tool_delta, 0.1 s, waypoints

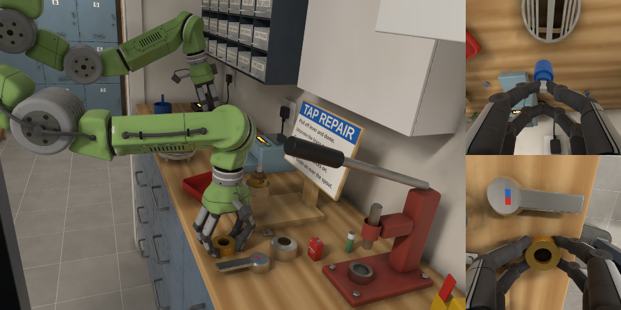R 10 462 616, 0 100 0, -89 0 -46, 32, tips 20 -24 145, 18 24 146, -18 25 146, -18 -26 146. L -50 310 1104, 29 96 7, -22 0 97, 4, tips 18 9 146, 18 -10 147, -18 -5 145, -18 5 145. Base. Camera 477, 2 39 92, 100 -6 0

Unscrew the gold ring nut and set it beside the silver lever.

R500501500500500499509t499494500i500506500m500505500r500496500 L500500499500500500496t500477488i500531482m500525483r500475483 B500500500
